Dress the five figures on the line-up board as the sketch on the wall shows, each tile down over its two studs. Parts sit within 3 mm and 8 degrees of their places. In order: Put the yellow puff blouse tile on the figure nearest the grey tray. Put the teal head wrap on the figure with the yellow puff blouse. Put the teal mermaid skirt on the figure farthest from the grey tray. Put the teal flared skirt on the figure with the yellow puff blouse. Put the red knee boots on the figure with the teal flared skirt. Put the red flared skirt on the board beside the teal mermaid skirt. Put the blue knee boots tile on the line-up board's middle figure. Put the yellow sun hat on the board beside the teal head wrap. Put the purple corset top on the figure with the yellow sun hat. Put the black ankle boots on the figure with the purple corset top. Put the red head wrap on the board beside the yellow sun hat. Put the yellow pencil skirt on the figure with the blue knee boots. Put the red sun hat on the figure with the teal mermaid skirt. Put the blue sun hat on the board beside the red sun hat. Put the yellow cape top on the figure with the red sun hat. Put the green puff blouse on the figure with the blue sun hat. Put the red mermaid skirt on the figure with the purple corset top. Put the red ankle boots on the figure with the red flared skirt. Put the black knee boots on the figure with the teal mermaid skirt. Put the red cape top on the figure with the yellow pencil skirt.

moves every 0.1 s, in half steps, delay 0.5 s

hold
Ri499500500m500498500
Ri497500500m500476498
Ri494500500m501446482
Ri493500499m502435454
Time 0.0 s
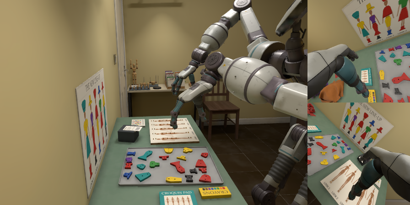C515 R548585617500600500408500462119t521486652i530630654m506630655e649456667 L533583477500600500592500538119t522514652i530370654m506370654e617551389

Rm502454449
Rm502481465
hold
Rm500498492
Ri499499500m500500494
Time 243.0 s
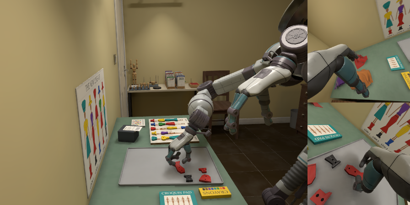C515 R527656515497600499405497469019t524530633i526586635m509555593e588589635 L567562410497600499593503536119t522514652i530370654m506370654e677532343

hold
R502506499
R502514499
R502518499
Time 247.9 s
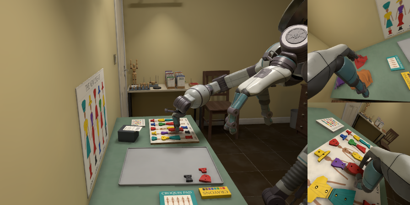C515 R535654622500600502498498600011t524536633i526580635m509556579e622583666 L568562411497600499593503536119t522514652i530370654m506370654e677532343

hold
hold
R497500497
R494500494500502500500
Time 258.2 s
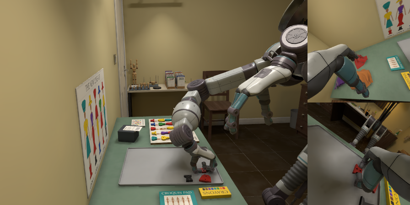C515 R557662503502600500599498512006t524539632i526577634m509554584e565579595 L568562411497600499593503536119t522514652i530370654m506370654e677532343

R498462511500504500500e495476521
R499448526500508500500t501506498i501495498e498468537
R499450556500516500500e510470569
R496458584500526500500e525476599
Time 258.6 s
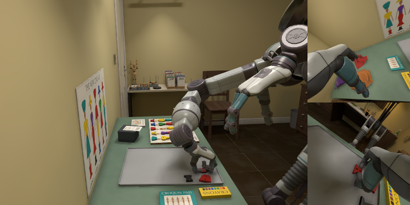C515 R557662502503600500599497512006t524539632i527577634m509555580e565579595 L568562411497600499593503536119t522514652i530370654m506370654e677532343

R496476608499532498500e541484619
R494486615499534498500e550486622
R494494619499534498500e558486620
R495500617499534498500e562488614
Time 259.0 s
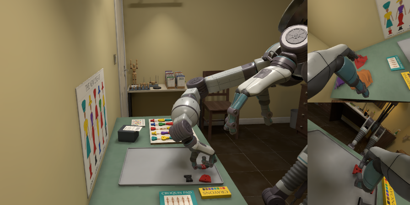C515 R557654506502600500600498508007t524539632i527577635m509556578e565573602 L568562410497600499593503536119t522514652i530370654m506370654e677532343

R495500617499534498500e568486607
R493500617500534500500e572484602
R493500617500534500500e574482595
R496502618501534497500e577482589
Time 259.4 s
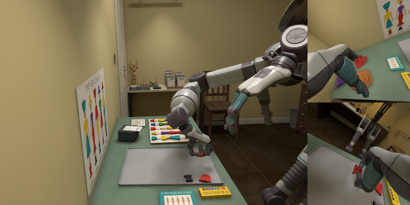C515 R556649524502600500599498489007t524539632i527577635m509556578e571571620 L568561411497600499593503536119t522514652i530370654m506370654e677532343

R495500617501534497500e578482582
R493498617500534500500e581478577
R495500617500534500500e581478571
R496502618500534500500e580476565
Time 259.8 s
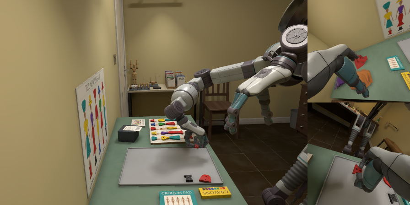C515 R555649550502600499593498463007t524539632i527577635m509556578e588567647 L568561411497600499593503536119t522514652i530370654m506370654e677532343

R493502617502534499500
R493500617500536500500
R495500617500536500500
R496500618500534500500e570476541
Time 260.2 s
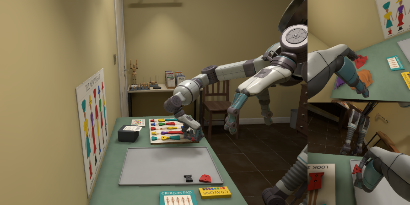C515 R553649574503600498582497442006t524539632i527577635m509556578e604563663 L568562411497600499593503536119t522514652i530370654m506370654e677532343

R493498617501534502500e561474533
R493500617503534501500e559476530
R495500617503534501500e554482525
R495500617500534500500e550484522
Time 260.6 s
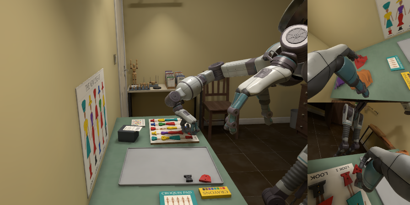C515 R552649594503600497568496426006t524539632i527577635m509556578e616560671 L568562411497600499593503536119t522514652i530370654m506370654e677532343

R495502617500534500500e547484519
R493500617500534500500
R495500617501534502500
R494502613501534502500
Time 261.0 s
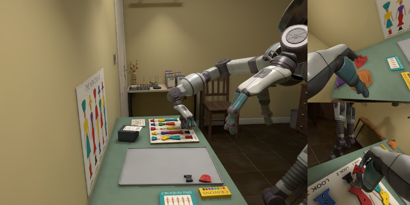C515 R551649618502600497548497412006t524539632i527577635m509556578e629555678 L568561411497600499593503536119t522514652i530370654m506370654e677532343

R496508601503530501500
R495516582502524499500
R497522552502516499500
R499526526
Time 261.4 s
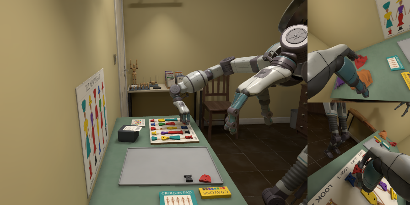C515 R550649641501600496526496403006t524539632i527577635m509556578e638552682 L568562411497600499593503536119t522514652i530370654m506370654e677533343

R500520506501502502500t502506499
R500512500
hold
hold
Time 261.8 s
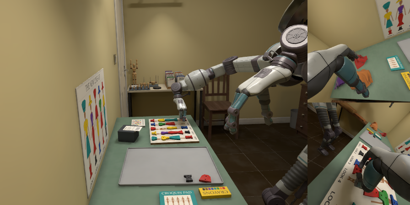C515 R549650662500600496505496400006t524539632i527577635m509556578e643552684 L568561411497600499593503536119t522514652i530370654m506370654e677533343

hold
R499504504
R498506507500498500500
R499508504
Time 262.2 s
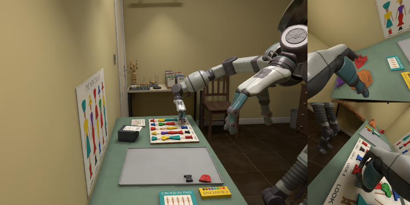C515 R548655665500600496502496400006t525539633i527577635m509556578e643553683 L568562411497600499593503536119t522514652i530370654m506370654e677533343

R500506500
R500508500
R500508500
R500510500
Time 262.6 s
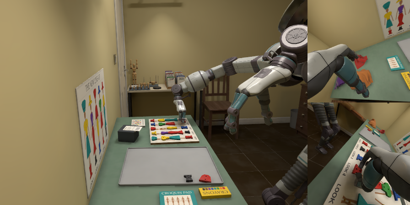C515 R548655666500600496502496400006t525539633i527577635m509556578e642554683 L568562411497600499593503536119t522514652i530370654m506370654e677533343

R500510500e493498498
R500512500
R500512500
R501512502
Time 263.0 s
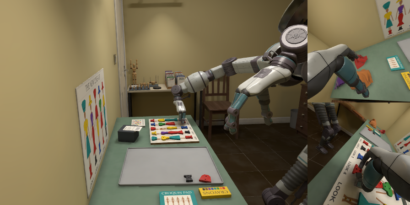C515 R548657666500600496502496400006t525539633i527577635m509556578e642554683 L568562411497600499593503536119t522514652i530370654m506370654e677533343

hold
hold
hold
Rt500504498i500495498
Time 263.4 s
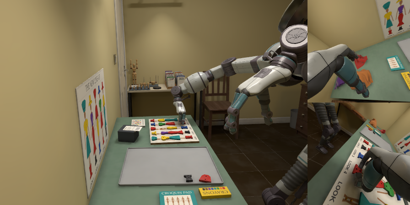C515 R548659666500600496502496400006t525539633i527577635m509556578e641554683 L568562411497600499593503536119t522514652i530370654m506370654e677532343

Rt500501500i500498500
Rt500499500i500501500
hold
Rt500499500i500501500
Rt500499500i500501500
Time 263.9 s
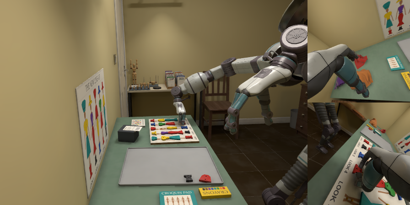C515 R548659666500600496502496400006t525540633i527577635m509556578e640555682 L568562410497600499593503536119t522514652i530370654m506370654e677532343

Rt500496500i500503500
Rt500493502i499506500m500499504
Rt500492502i499507501m500498509
Rt500493501i499506501m500498509
R501500502t499494501i499503501m500500509
R501492502t499497500m500500507
R501478497t500503500i500497500m500500503
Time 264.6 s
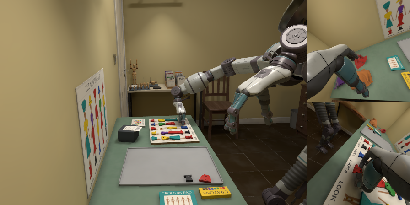C515 R548659666500600496502496400010t525537632i527580634m509556578e640555682 L568562411497600499593503536119t522514652i530370654m506370654e677532343

R500462487500496500500t501507499i501494498m500500497
R498454471500492500500t501508498i501493497m500499496
R494460436500484500500t500497500i500501500m500500502
R492472407499476498500t499496501
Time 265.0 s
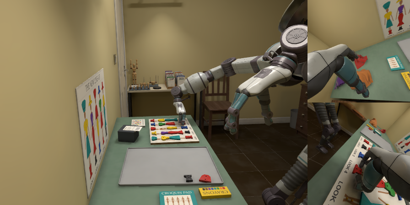C515 R548659666500600497502497400018t524531633i526586635m509554589e640555682 L568562410497600499593503536119t522514652i530370654m506370654e677532343

R490486389499472498500e467502491
R490496383499470498500e457506486
R491498380500470500500e456510484
R491500380500468500500e448516478
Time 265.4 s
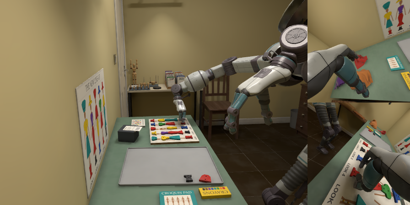C515 R548653664500600497505497400010t525536632i526581634m509554589e642553683 L568561411497600499593503536119t522514652i530370654m506370654e677532343

R492500382500470500500e444518475
R491500380497470499500e439520471
R491500380497470499500e435520468
R491502380499468498500e432520463
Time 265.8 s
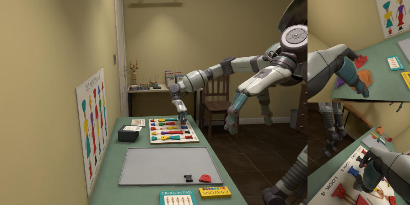C515 R547649643501600497522497403016t524532633i526584635m509554593e637553682 L568562411497600499593503536119t522514652i530370654m506370654e677533343

R489500381500468500500e428520458
R491500380500470500500e426520452
R492500382500470500500e426520448
R492498382500470500500e424520442
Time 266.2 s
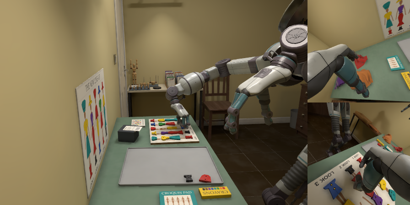C515 R545649619501600497543497410016t524532633i526584635m509554593e626556677 L568561411497600499593503536119t522514652i530370654m506370654e677532343

R491500380500470500500e421520435
R491502380500470500500e422520430
R489500381498470501500e422518424
R491502380498468501500e424518417
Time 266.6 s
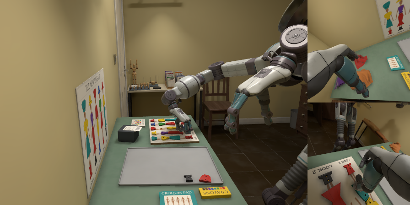C515 R543649595502600498561497421016t524532633i526584635m509554593e612560669 L568562411497600499593503536119t522514652i530370654m506370654e677533343

R491498380500468500500e423516411
R491500380500470500500e425514404
R492500382500470500500e430514400
R489498381500470500500e434510394
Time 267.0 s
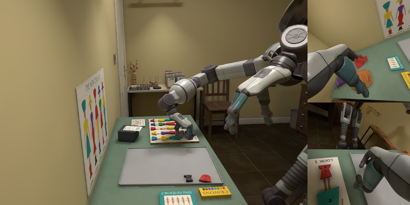C515 R542649572502600499576497436016t524532633i526584635m509554593e597564656 L568561411497600499593503536119t522514652i530370654m506370654e677532343

R492500382500470500500e439512388
R491502380500470500500e446510384
R491498380499470503500e451506380
R491500380501470502500e455504374
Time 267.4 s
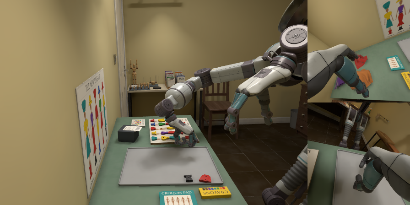C515 R540649548503600499589497454016t524532633i526584635m509554593e581567638 L568562411498600499593503536119t522514652i530370654m506370654e677533343

R492502382501470502500e462504369
R492508384501470502500e470506368
R493516398499474503500e481508381
R494530419500478500500e491514399
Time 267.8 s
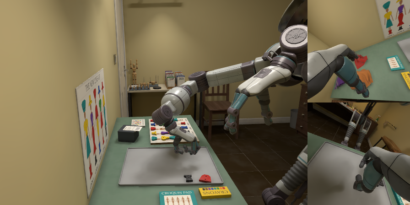C515 R539649524503600499596496473016t524532633i526584635m509554593e569570616 L568562411497600499593503536119t522514652i530370654m506370654e677533343

R496534453e498514435
R499532479501494502500
R499522498
R500510500
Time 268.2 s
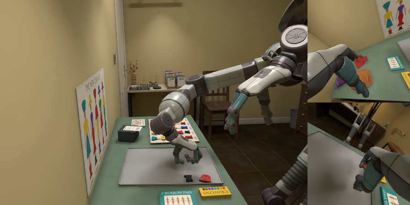C515 R537649500503600500600497494016t524532633i526584635m509554593e561571590 L568561411497600499593503536119t522514652i530370654m506370654e677532343

R500504500498500501500
hold
hold
hold
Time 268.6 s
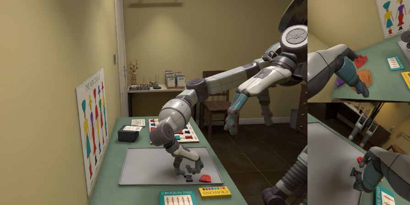C515 R536656488503600501600497505016t524532633i526584635m509554593e560574574 L567562410497600499593503536119t522514652i530370654m506370654e677533343

hold
R501506502
R501514502
R501518502
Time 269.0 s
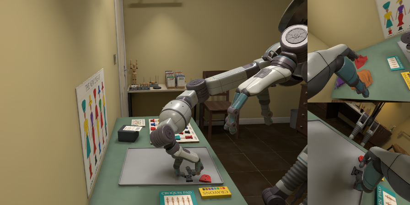C515 R536657488503600500600497505016t524532633i526584635m509554593e560574575 L568562411497600499593503536119t522514652i530370654m506370654e677533343

R500516500
R500514500
R500512500t500502500i500499501
R500510500t501501500i500500501
R500508500t500503499i500498499m500500498
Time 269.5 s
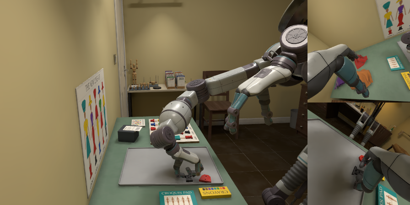C515 R536659489503600500600497505016t524532633i526584635m509554593e560575575 L568562411497600499593503536119t522514652i530370654m506370654e677533343

Rt501505498i501495498m500499496
R500508500t501506498i501494498
Rm500500496
Rt500503500m500500496
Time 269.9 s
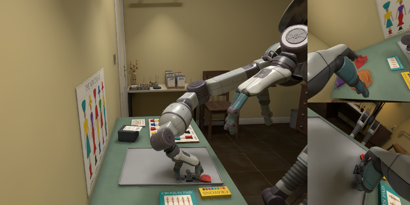C515 R536661489503600500600497505015t524533633i526584635m509554593e561577574 L568562411497600499593503536119t522514652i530370654m506370654e677533343

Rt500503500i500498500m500500496
Rt500503500i500497500m500500496
Rt500504500m500500496
Ri500496500m500500496
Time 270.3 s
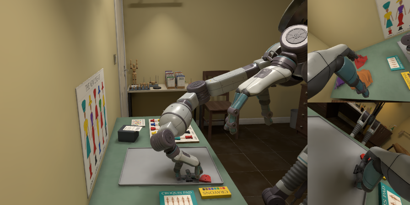C515 R536662489503600500600497505008t525537631i527579633m509553589e561577574 L568562411497600499593503536119t522514652i530370654m506370654e677533343

R500498500t500505500
R500488500m500501498
R500472506500502500500t501506499i501495499
R499454515500504500500t501503499i501496499m500502498e494472530
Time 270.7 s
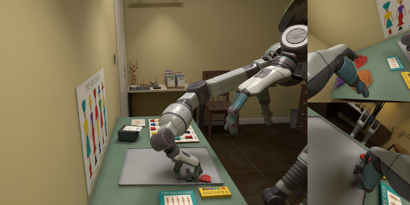C515 R536662489502600500600498505007t524538631i526579633m509554583e561577574 L568562411497600499593503536119t522514652i530370654m506370654e677533343

R502448542500510500500t500502499i500497499m500501500e496468559
R505454573500516500500m500500501e503474592
R508466599499522498500m500500502e515484620
R507480614499526498500t500503499e525490629
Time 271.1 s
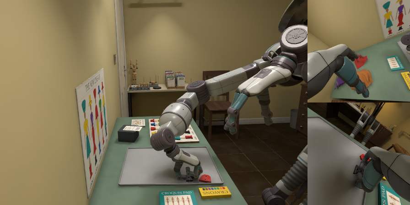C515 R537661489503600500600497505007t524539633i526579635m509554580e561577574 L568562411497600499593503536119t522514652i530370654m506370654e677533343

R508490618499528498500t501504499i501496498m500501500e533492628
R509498620499528498500m500500499e540496624
R508500618499528498500t500502499i500497499e546494617
R508500618501528497500i500498499m500499500e551494613
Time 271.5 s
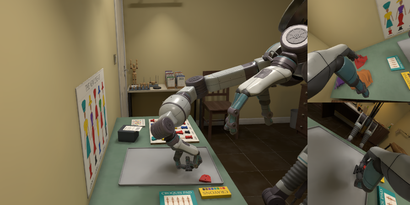C515 R537651498502600500600498497008t524538633i526578635m509555580e560571585 L568562410497600499593503536119t522514652i530370654m506370654e677532343

R506500619499526498500m500500502e555490608
R508502618499526498500m500500502e560492604
R506498619499526498500e565486600
R508500618501528497500e567488593
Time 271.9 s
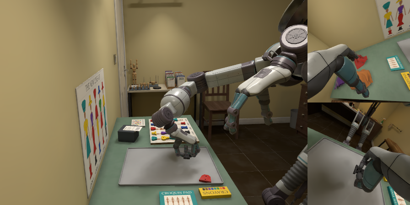C515 R539649525502600499597498475008t524539633i526578635m509556580e569569617 L568562411497600499593503536119t522514652i530370654m506370654e677532343

R508500618500528500500e570486588
R508502618500528500500e572486583
R508500618500526500500e572484576
R508500618501526497500e572482570
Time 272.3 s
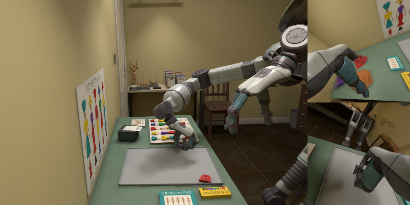C515 R540649546502600499592497460008t524538633i526578635m509555582e578568633 L568561411497600499593503536119t522514652i530370654m506370654e677532343

R508500616501526497500e572482564
R506500617500528500500e572482559
R506500617500528500500e573482555
R508500618500526500500e571482549
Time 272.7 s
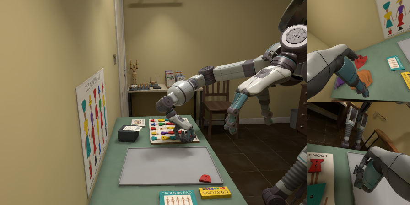C515 R541649569502600498582497443008t524538633i526578635m509555582e592565651 L568562411497600499593503536119t522514652i530370654m506370654e677532343

R508500618502526499500m500500501e567482544
R508500618502526499500e563480539
R508502616500528500500e562482535
R506500617501528502500e558482530
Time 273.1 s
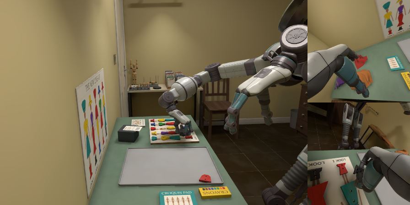C515 R543649596502600497568496427008t524538633i526578635m509555582e610560667 L568562411497600499593503536119t522514652i530370654m506370654e677532343

R508500618500528500500e556488527
R508498618500526500500e546486522
R508500618502526499500e543486519
R508500618503526501500e538486516
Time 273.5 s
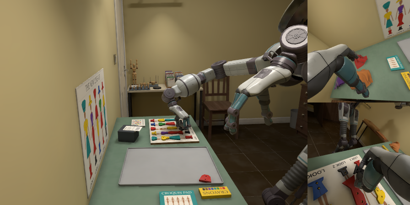C515 R544649616502600497556496417008t524538633i526578635m509555583e619558673 L568562411497600499593503536119t522514652i530370654m506370654e677533343

R508500616503528501500e537492514
R508500618500528500500e529492511
R508502618500526500500e522496507
R506500619501526502500t501502500e515496505
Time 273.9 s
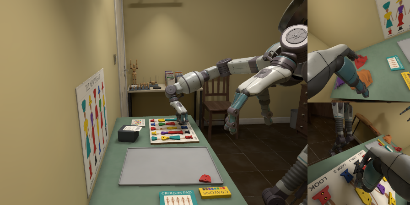C515 R545649640502600496539496408008t524538633i526578635m509555583e630555679 L568562411497600499593503536119t522514652i530370654m506370654e677532343

R507506608503524501500
R506514593502522499500t501503499i501497499m500500499
R505522566502516499500t500504499i500496499m500500498
R500528536t500505498m500500497
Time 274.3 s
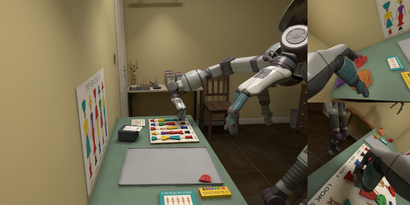C515 R547649664501600496521496402008t524538633i526578635m509555583e637553682 L568562411497600499593503536119t522514652i530370654m506370654e677532343

R500524513503504501500i501495498
R501516502i501496498m500500498
R500506500t500502499i500497498
Ri500498499m500500501
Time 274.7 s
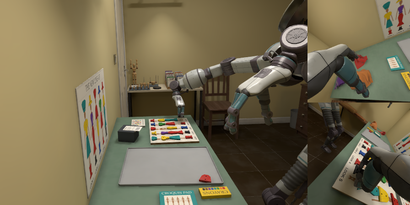C515 R548651685501600496504496400008t525538633i526578635m509555582e638554682 L568562411497600499593503536119t522514652i530370654m506370654e677532343

Rm500500502
Rm500500503
hold
hold
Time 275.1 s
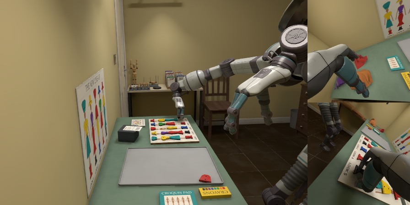C515 R548655688500600497501497400008t524539633i526578635m509555579e637556681 L567562411497600499593503536119t522514652i530370654m506370654e677532343

R501502502
R501504502500498500500
R501508502
R500510500
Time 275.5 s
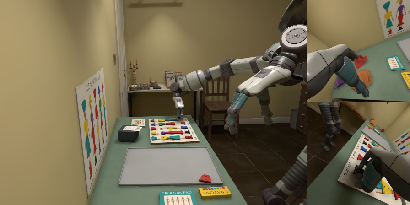C515 R548655687500600497502497400008t524538633i526578635m509555582e637556681 L568562411497600499593503536119t522514652i530370654m506370654e677532343

R500510500
R499510498
R499512498
R499514498
hold
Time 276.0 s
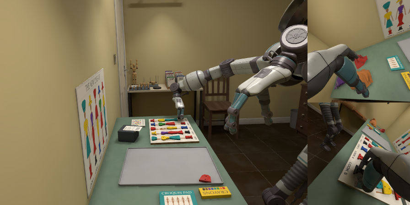C515 R548656688500600497503497400008t524538633i526578635m509555582e636557681 L568562411497600499593503536119t522514652i530370654m506370654e677532343

R501504502
hold
hold
hold
